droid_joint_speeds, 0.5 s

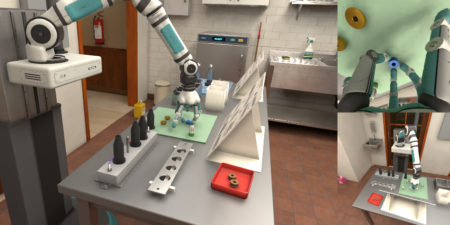R joints -29 53 91 -4 32 32, 581 281 886, 7 0 -100, 100 0 7, 32, tips 0 -24 147, 111 -36 131, 14 20 146, -14 20 147, -113 -36 129. Torso joints 798. Base. Camera 837 -796 1348, -29 89 -36, 94 33 4

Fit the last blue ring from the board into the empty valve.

[0.00, 0.00, -0.01, 0.00, 0.00, 0.00, 0.96, 0.000, 0.005, 0.000, 0.000, 0.000, 0.000, -0.006, -0.007, 0.000, 0.003, -0.003, -0.001, 0.000, 0.000, 0.000, 0.000, 0.000, 0.000, 0.000]
